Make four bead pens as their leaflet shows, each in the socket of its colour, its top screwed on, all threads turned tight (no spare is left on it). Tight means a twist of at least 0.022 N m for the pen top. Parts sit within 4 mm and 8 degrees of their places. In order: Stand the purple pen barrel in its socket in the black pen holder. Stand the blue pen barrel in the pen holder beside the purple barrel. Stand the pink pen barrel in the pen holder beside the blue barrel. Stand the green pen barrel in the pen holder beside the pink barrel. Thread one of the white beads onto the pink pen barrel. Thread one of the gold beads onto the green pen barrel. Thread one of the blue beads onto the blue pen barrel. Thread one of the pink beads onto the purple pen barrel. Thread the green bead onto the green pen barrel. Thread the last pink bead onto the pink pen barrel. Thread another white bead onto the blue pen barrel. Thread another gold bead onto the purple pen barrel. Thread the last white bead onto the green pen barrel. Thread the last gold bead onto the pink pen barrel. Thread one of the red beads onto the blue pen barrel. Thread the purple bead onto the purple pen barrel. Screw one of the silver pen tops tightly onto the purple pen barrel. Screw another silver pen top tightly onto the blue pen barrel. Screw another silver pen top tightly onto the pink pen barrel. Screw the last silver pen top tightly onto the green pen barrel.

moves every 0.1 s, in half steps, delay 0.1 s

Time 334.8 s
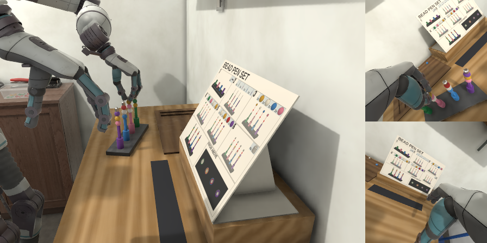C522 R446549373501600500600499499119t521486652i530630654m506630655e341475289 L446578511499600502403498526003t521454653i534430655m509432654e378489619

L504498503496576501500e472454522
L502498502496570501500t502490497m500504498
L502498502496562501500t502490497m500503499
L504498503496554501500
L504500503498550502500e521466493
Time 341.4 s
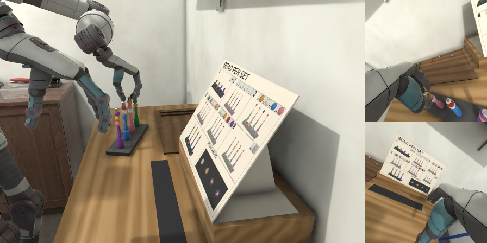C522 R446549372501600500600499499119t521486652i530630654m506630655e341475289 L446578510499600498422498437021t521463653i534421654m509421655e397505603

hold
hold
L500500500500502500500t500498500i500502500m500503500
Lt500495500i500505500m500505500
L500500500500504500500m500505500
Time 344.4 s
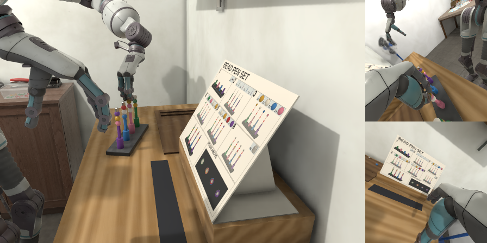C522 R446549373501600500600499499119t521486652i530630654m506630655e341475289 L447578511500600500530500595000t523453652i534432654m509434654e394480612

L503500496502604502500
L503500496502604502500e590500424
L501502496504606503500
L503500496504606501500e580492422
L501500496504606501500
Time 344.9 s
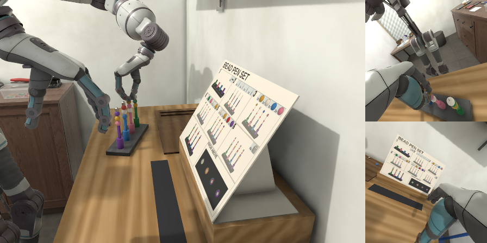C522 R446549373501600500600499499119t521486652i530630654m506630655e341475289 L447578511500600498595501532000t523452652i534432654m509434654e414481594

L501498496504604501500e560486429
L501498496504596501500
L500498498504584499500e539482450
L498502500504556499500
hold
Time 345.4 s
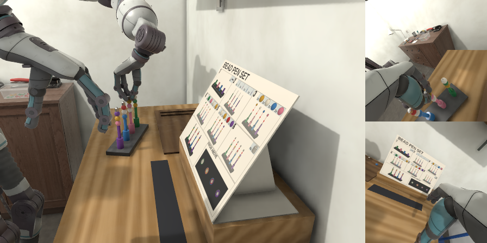C522 R446549373500600500600500499119t521486652i530630654m506630655e341475289 L447578510499600499587500451000t523452652i534432654m509434654e424477582

L500500500
hold
hold
hold
hold
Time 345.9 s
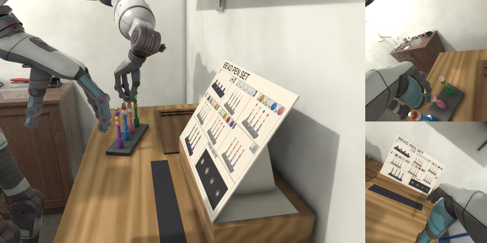C522 R446549373501600500600499499119t521486652i530630654m506630655e341475289 L447578510499600500585501447000t523452652i534432654m509434654e425477581

Lt500492498i498504499m500502499
L500500500500498500500t499500499i499498499m500496499
Lt499508500i500492500m500490500
L500500500500496500500t499510501i500491500m500489501
Lt499509501i500492500m501490501
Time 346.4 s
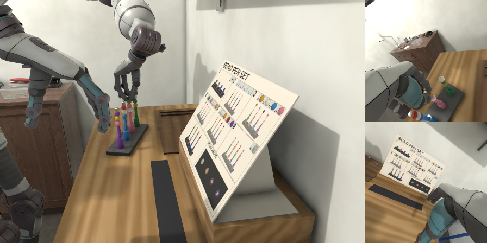C522 R446549373501600500600499499119t521486652i530630654m506630655e341475289 L447578510499600500586501448010t522456652i534426654m509427653e425477581

L500500500500492500500
L500500502500466500500i500499500m500499500
L502500502500436500500e477510529
L501500504500414500500i500501500
L501500504500402500500e454510557
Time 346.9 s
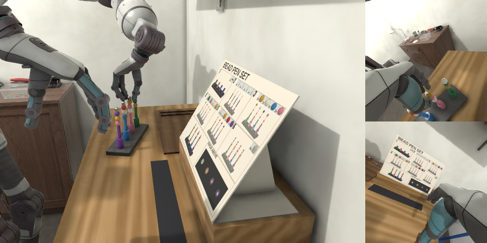C522 R446549372501600500600499499119t521486652i530630654m506630655e341475289 L448578510500600501598501478022t521463653i534421654m509421654e420479587

L497502504498396500500
L499500504498394500500e433506574
L499496504498394500500
L497498504496396499500e417498573
L497500504496396497500
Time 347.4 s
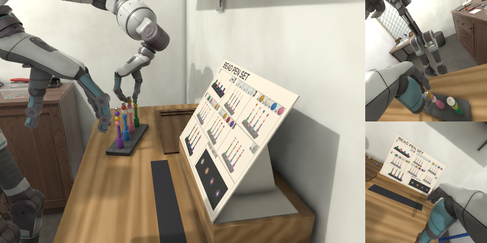C522 R446549373501600500600499499119t521486652i530630654m506630655e341475289 L447578511499600502576500566022t521463653i534421654m509421654e404481604

L498498502496396497500e412488569
L496500501496402497500
L498498502496410497500
L498498502496422497500e442482535
L496498499498436498500
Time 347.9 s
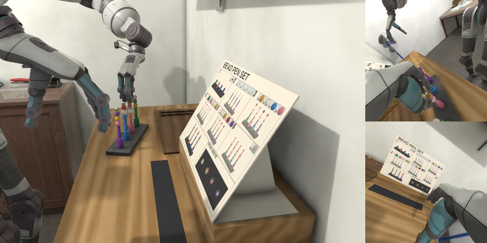C522 R446549373501600500600499499119t521486652i530630654m506630655e341475289 L447578511498600501498499600022t521463653i534421654m509421654e386477617

L498498498498444498500
L496502497498448498500
L496500499498450498500
L496498499498450498500
L498498500500448498500
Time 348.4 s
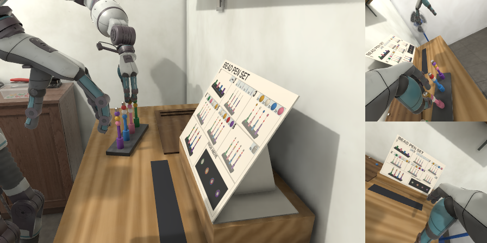C522 R446549373501600500600499499119t521486652i530630654m506630655e341475289 L446578511498600501451499587022t521463653i534421654m509421654e378476621

L498500498500448498500
L498500498500446498500
L498500498500440498500
L498498498500432498500
L499498496501424496500
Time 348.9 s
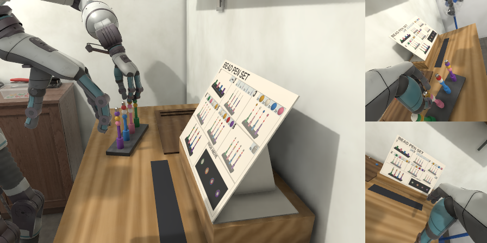C522 R446549373501600500600499499119t521486652i530630654m506630655e341475289 L446578511498600500415498552022t521463653i534421654m509421654e375485622

L501498496503414496500e541548472
L501500494502404498500
L501500494502398498500e581560440
L501500494504398499500
L501498496504408499500
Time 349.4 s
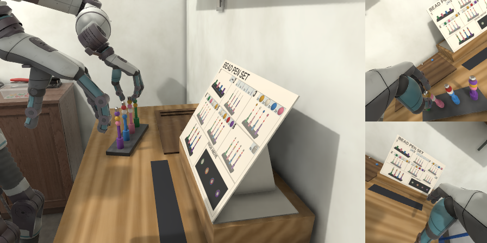C522 R446549373501600500600499499119t521486652i530630654m506630655e341475289 L446578510498600498404498472022t521463653i534421654m509421654e390499611

L499500496504428499500e561548437
L500500498506462499500
hold
L498500500
L498498500500500500500
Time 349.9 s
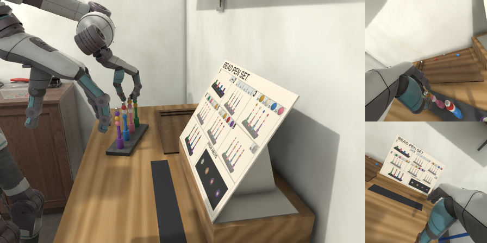C522 R446549373501600500600499499119t521486652i530630654m506630655e341475289 L446578510499600500423500436022t521463653i534421654m509421654e397505603

hold
hold
Lt500499500i500502500m500502500
L502502500500502500500t500496500i500504500m500505500
L502500500500504500500i500504500
L500500500500504500500i500504500m500505500
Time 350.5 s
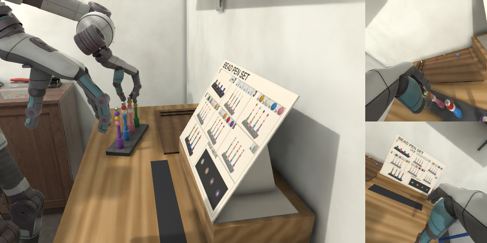C522 R446549373501600500600499499119t521486652i530630654m506630655e341475289 L446578510499600500423499436016t521461653i534424654m509424654e397505603

L500500500500504500500t500497500i500505500m500505500
L500500500500508500500t500497500m500505500
L500500502500532500500t500497500i500505500m500505500
L500500502500562500500t500497500i500505500m500505500
L497500504500586500500t500497500i500505500m500505500e435442564
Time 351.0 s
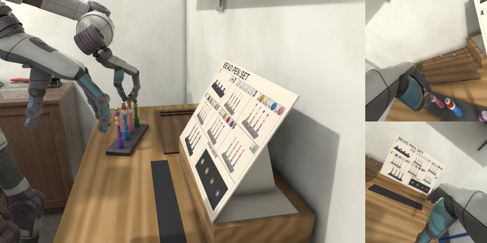C522 R446549372501600500600499499119t521486652i530630654m506630655e341475289 L446578510499600500413499450005t522457653i534430655m509431655e392501608

L497500504498600500500t500499500i499501500m500501500
L497500504498602502500t500494498i499502498m500501498
L499500504496598501500t501489497i498504498m500503498e431442549
L501500504496586501500t501489497m500504498
L503498505496576501500i499506498m500505498
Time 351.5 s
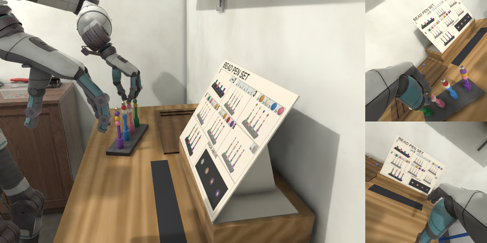C522 R446549373501600500600499499119t521486652i530630654m506630655e341475289 L446579511499600502406498533002t522454653i534431655m509434654e377486621

L502498502496570501500t500490497i499508497
L502498500496562501500e501462504
L502500502496554501500i498507498
L504500501498552502500
L502500500498550502500e530462489
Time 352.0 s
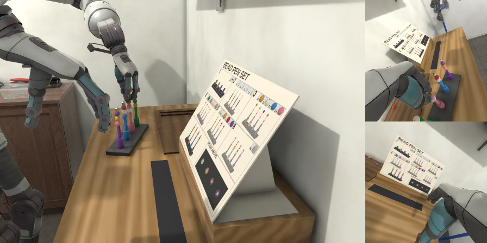C522 R446549373501600500600499499119t521486652i530630654m506630655e341475289 L446578511499600501439499579000t523454653i534432655m509435654e377478622

L504498501498550502500
L504500501500550502500
L502500500500550502500e522512487
L502500500500552502500
L500500500500556502500
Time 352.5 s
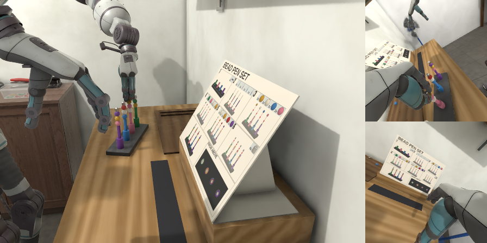C522 R446549373501600500600499499119t521486652i530630654m506630655e341475289 L447578511500600500480499598000t523454653i534432655m509435653e384476618

L502500498500568502500
L503500496500578502500
L505500497500588502500
L505500497502598502500e581510438
L503500496502604502500
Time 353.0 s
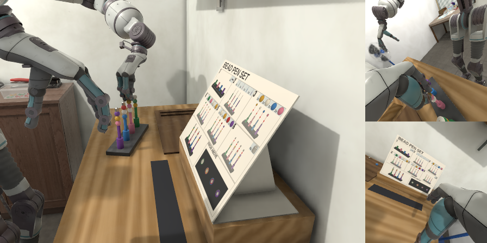C522 R446549373501600500600499499119t521486652i530630654m506630655e341475289 L447578511500600499546501589000t523454653i534431655m509436653e398481609

L503500496504604501500e587498425
L501504496504604501500
L501500496504606501500e577492424
L501500496504606501500
L500500498504604501500e562484429
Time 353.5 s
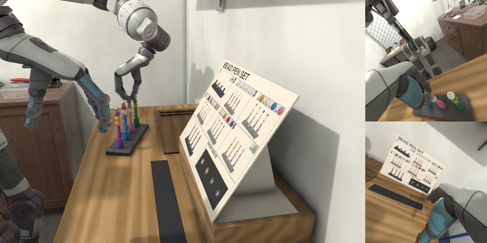C522 R446549373501600500600499499119t521486652i530630654m506630655e341475289 L448578510500600498599500514000t523454653i534431655m509436653e417480591

L498500498504596501500
L500500498504584499500
L500500498504556499500
hold
hold
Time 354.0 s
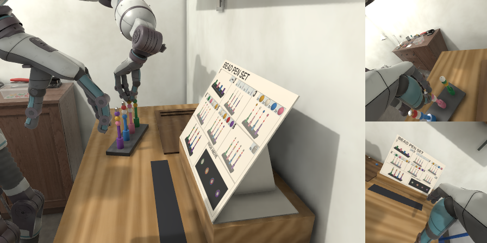C522 R446549373501600500600499499119t521486652i530630654m506630655e341475289 L447578510499600499585501447000t523454653i534431655m509437653e425478582

hold
hold
L500500500500498500500t500496499i499503499m500501500e502492498
Lt500501500i500499500m500499500e500492498
L500500500500496500500
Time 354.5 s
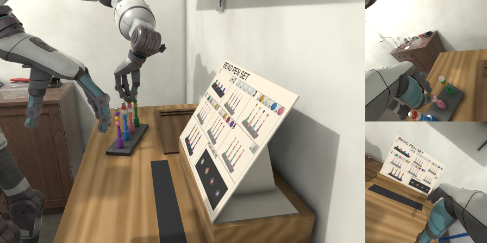C522 R446549373501600500600499499119t521486652i530630654m506630655e341475289 L447578510499600500585501448000t523454653i534431655m509437653e425478581

L500500500m500499500
L500500500500492500500t500501500i500500499m500498500
L502500500500468500500t500502500i500498500m500497500
L502500502500438500500t499506500i500493500m500490501
L499500504500414500500t499508500i500490499m500484501e466512545
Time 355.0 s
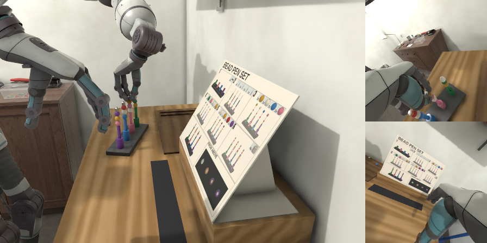C522 R446549372501600500600499499119t521486652i530630654m506630655e341475289 L448578510499600500593501463005t523456653i535427655m509434653e422479584

L499500504500402500500t499506500i499492499m500486501
L499500504498398500500t499502500i499498500m500494501e443508566
L499500506498398500500m500500501
L499498504498396498500i500502500e425502575
L497502504498396500500
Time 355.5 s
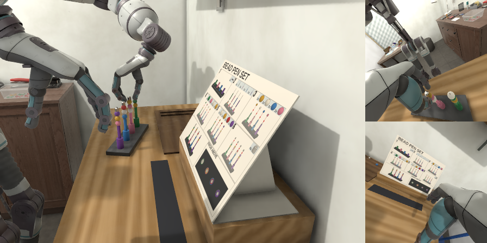C522 R446549373501600500600499499119t521486652i530630654m506630655e341475289 L448578511499600502588500548022t521463653i534420655m509420655e408481600

L497498504496396499500e415494573
L497498504496398497500
L498498502496404497500
L496500501496410497500e427484549
L496498501498422498500
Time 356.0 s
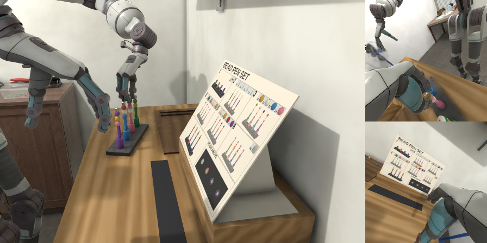C522 R446549373501600500600499499119t521486652i530630654m506630655e341475289 L447578511498600501516499599021t521463653i534421654m509421655e389478615

L498498500498434498500
L498500498498442498500
L496500497498446498500
L496498499498448498500e461518518
L496498499498446498500e455540517
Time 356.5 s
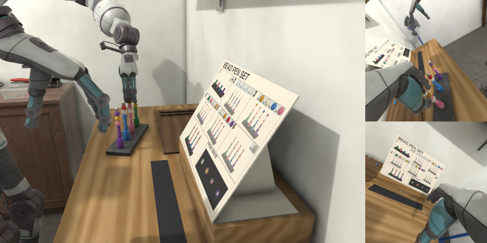C522 R446549373501600500600499499119t521486652i530630654m506630655e341475289 L447578511498600501460498592021t521463653i534421654m509421655e379477621

L496500501500446498500e455552515
L498500500500446498500
L498502500501440496500
L501500496501436496500
L499500496501434496500
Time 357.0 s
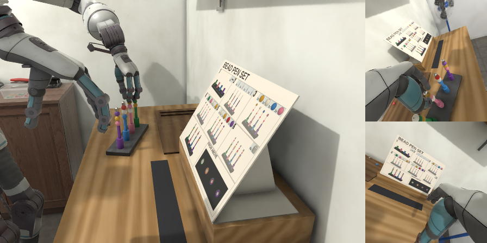C522 R446549373501600500600499499119t521486652i530630654m506630655e341475289 L446579511498600500420498560021t521463653i534421654m509421655e372488622

L499498496500430498500
L500498498500428498500
L500498498503450496500
L500500498
L500500498502496498500
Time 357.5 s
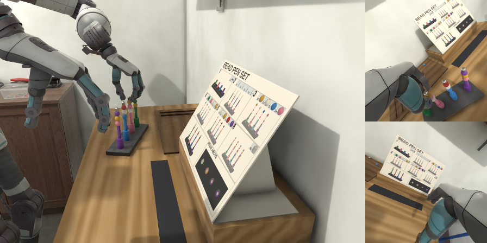C522 R446549373501600500600499499119t521486652i530630654m506630655e341475289 L446578511499600500401499512021t521463653i534421654m509421655e376496619

hold
hold
L500500500500502500500i500501500m500502500
L500500500500504500500t500496500i500504500m500505500
Li500504500m500505500
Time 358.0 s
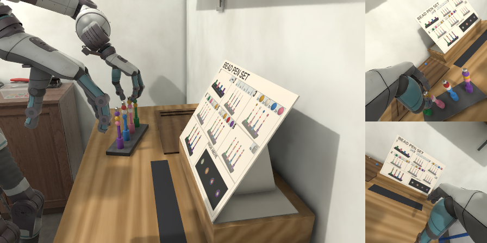C522 R446549373501600500600499499119t521486652i530630654m506630655e341475289 L446578510499600500401499513020t521462653i534422654m509422655e376496619

L500500500500502500500t500496500i500505500m500505500
L500500500500502500500t500497500i500505500m500505500
L500500500500508500500t500497500i500505500m500505500
L500500500500534500500t500497500i500505500m500505500
L500500502500560500500t500496500i500505500m500506500e479460519
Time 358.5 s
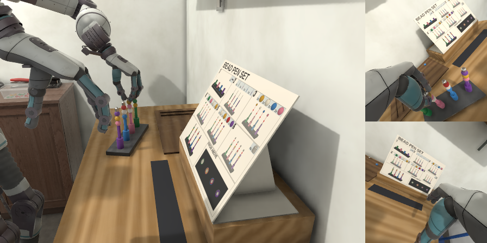C522 R446549373501600500600499499119t521486652i530630654m506630655e341475289 L446578510499600500402499519007t522457653i534429655m509430655e375495620

L502500502500568500500t500501500i500505500m500500499
L502500502498568502500t500498499i499501499m500501499
L502500502498566502500t500493497i499502498m500502498
L504498503498562502500t500488496i499503498m500505498
L504498501498558502500i499505498
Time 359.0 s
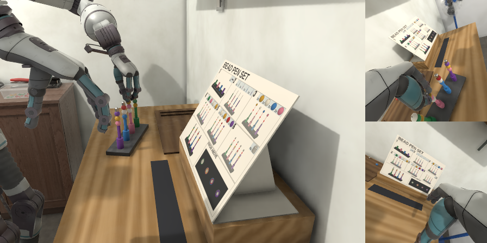C522 R446549373501600500600499499119t521486652i530630654m506630655e341475289 L446579511500600501429499571003t522455653i534431654m509432654e373485623

L502498500498556502500e528468492
L502500500500554502500i498506498
L504498501500556502500
L502500498500558502500
L502498498500558502500e530518481
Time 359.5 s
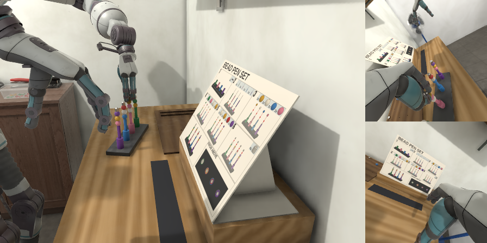C522 R446549373501600500600499499119t521486652i530630654m506630655e341475289 L447578511500600501473499596001t523454652i534431655m509435653e380481620

L502500500499566504500e534536475
L502500500499580504500
L500500498500592502500
L503500496502598502500
L503500496502602502500e588510433
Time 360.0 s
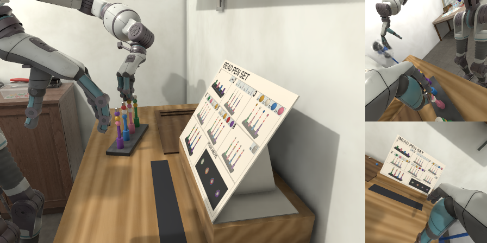C522 R446549373501600500600499499119t521486652i530630654m506630655e341475289 L447578511500600499541501591000t523453652i534431655m509437652e393489611

L503500496504602503500
L503498496504596501500
L501500496504588501500e569500438
L500498498504564501500
L500500500504532501500
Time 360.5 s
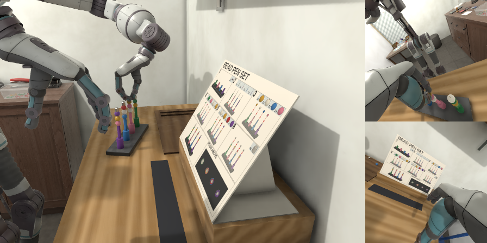C522 R446549373500600500600500499119t521486652i530630654m506630655e341475289 L448578510499600498595501530000t523453652i534431655m509437652e411490596

hold
Lt499493498i499506498
Lt499495499i499505498m500499500
hold
L500500498502504500500
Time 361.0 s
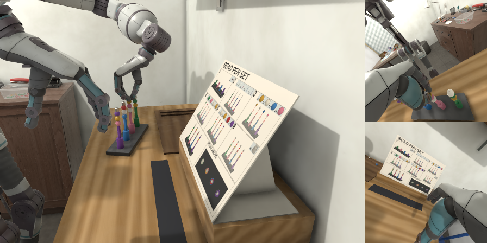C522 R446549373501600500600499499119t521486652i530630654m506630655e341475289 L447578510499600500597501522000t523454652i534431655m509437652e412490595

L500500498500526500500
L500500498500552500500e529492470
L500500498500572500500
L500498498502580500500t499493498i499507498
L499500496502578498500t499492498m500500501e532488463
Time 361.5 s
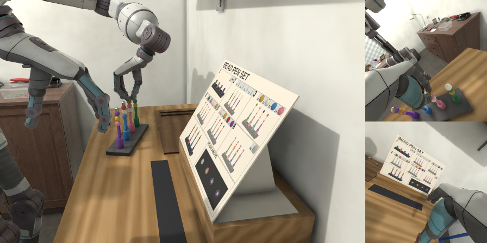C522 R446549373501600500600499499119t521486652i530630654m506630655e341475289 L448578510499600499599501483000t524453652i534430655m508437652e418489588

L498500498502566498500t499492497m500501500
L498498500502540500500t498492497i498507498
Li498508498
Lt498494499m500499501
Lt498496499i498507498m500498501
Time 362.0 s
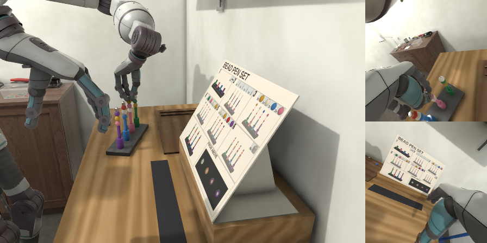C522 R446549373501600500600499499119t521486652i530630654m506630655e341475289 L447578510499600500585501448000t524452652i534430655m508439652e422487583

Li499505498m500499501
Lt500498499i500502499m500499500
Lt500500499i500499500
L500500500498498500500
L500500500498496500500t500501500i499499500m500498500
L500500500500496500500m500498500
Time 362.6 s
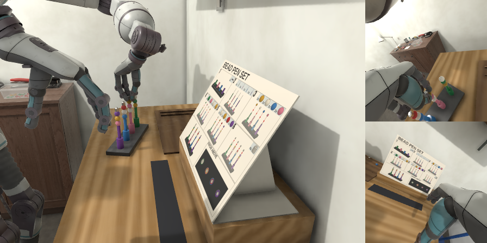C522 R446549373501600500600499499119t521486652i530630654m506630655e341475289 L447578510499600500586501448000t524453652i535428656m508439652e421487584

L500500500500492500500t500503500i500497500m500495501
L500500500500466500500t499508500i500491499m501487501
L500500502500436500500t498510500i500491498m501482502e477506529
L499500504500412500500t498507501i499495499m501488502
L501500504500398500500t498502501i499500500m500496502e450508557
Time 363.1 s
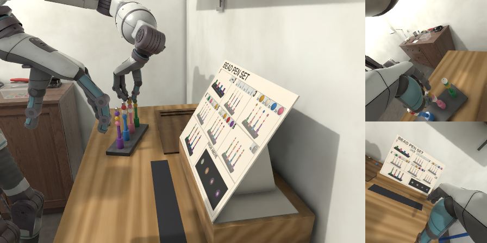C522 R446549372501600500600499499119t521486652i530630654m506630655e341475289 L447578510499600501598501478021t523462652i534420654m509423653e417489589

L499500504498392500500
L499500504498392500500i500502500e429502571
L499500504498392500500
L499498504498392498500e413494575
L497500504498390498500
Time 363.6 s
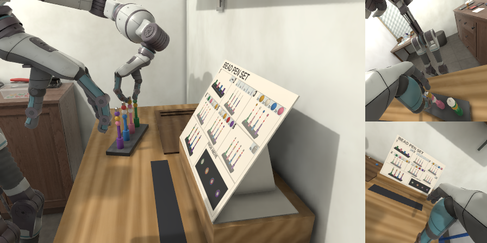C522 R446549373501600500600499499119t521486652i530630654m506630655e341475289 L447579510499600502573500568021t521463653i534421654m509421655e400489606

L497498504496392497500e408482568
L495500503496402497500
L498496502496418497500
L496498497494452497500
L498500498496482497500
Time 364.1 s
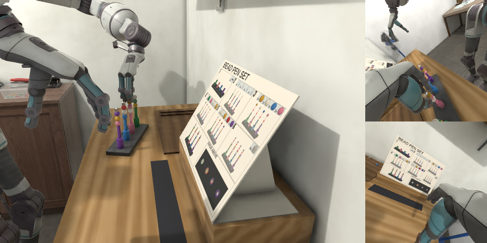C522 R446549373501600500600499499119t521486652i530630654m506630655e341475289 L447578511498600502498498600021t521463653i534421654m509421655e382486618

hold
hold
Lt500498500i500501500m500502500
L500500502500502500500t500495500i500504500m500505500
L500500500500504500500t500495500m500505500
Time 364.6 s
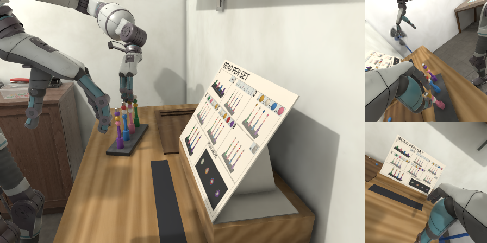C522 R446549373501600500600499499119t521486652i530630654m506630655e341475289 L447578511499600500495500600019t521462653i534422654m509423655e382486618

L500500500500504500500t500495500i500504500m500505500
L500500500500504500500t500495500i500504500m500505500
L500500500500508500500t500495500i500504500m500505500
L500500498500534500500t500495500i500505500m500505500
L500500498500564500500t500501500i500505500m500500499e550508470
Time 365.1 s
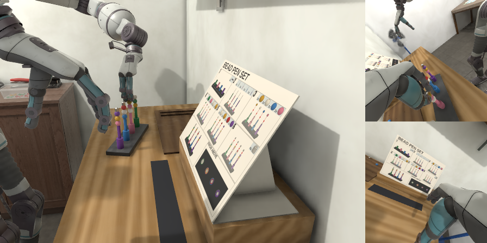C522 R446549373501600500600499499119t521486652i530630654m506630655e341475289 L447578511499600500502500600005t522455654i534428655m509430655e384487617

L502502498500588502500t500497499i500501500m500502499
L505500497500602502500t500493498i499502499m500503499
L505500495502608502500t500488496i499503498m500505498e593512430
L503500496502606502500t500487496i499505498
L503498496504598501500i499507497m500504498e580498430
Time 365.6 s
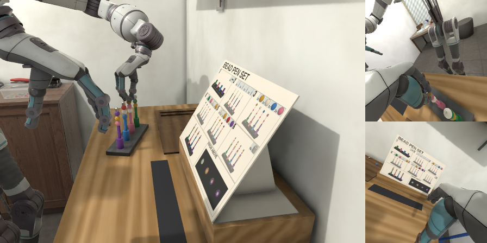C522 R446549373500600500600500499119t521486652i530630654m506630655e341475289 L448578511500600499576501565001t523452653i534429655m509433654e403490603

L501498496504582501500i499506498
L498498498504550501500
L498500500
Lt499492497m500501500
Lt498494498i498505499m500499501
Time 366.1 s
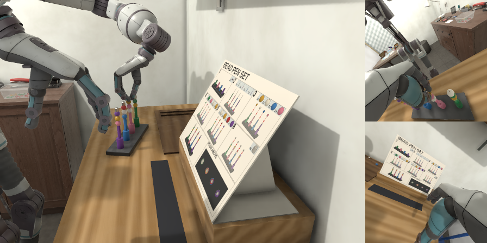C522 R446549373501600500600499499119t521486652i530630654m506630655e341475289 L448578510500600500597501523000t524451653i534429655m509436653e411490595

L500500500500498500500
L500500500500480500500t498493498i498506498m500501500
L498500500500460500500t499494498m501500500e476498524
L498500502500448500500i499505498
L498500502500450500500t499492498i499505498
